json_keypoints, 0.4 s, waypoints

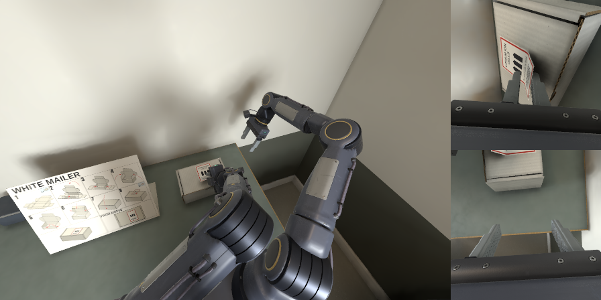R 569 -334 196, 0 42 -91, 100 1 0, 80. L 504 -117 107, 67 26 -69, -72 -1 -70, 16. Base. Camera 48 -30 788, 64 -23 -73, -34 -94 0
{"right": {"points": [568.9, -383.8, 304.7, 519.0, -333.9, 195.5, 618.7, -333.2, 195.9]}, "left": {"points": [423.2, -149.0, 189.8, 490.9, -117.4, 94.1, 516.9, -117.2, 119.4]}, "base": [0.0, 0.0, 0.000]}

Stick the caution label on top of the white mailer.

{"right": {"points": [567.8, -384.0, 305.2, 518.0, -334.1, 196.0, 617.7, -333.4, 196.4]}, "left": {"points": [406.7, -156.3, 234.4, 465.0, -128.0, 131.9, 493.3, -127.3, 154.6]}, "base": [-0.2, -0.1, 0.000]}
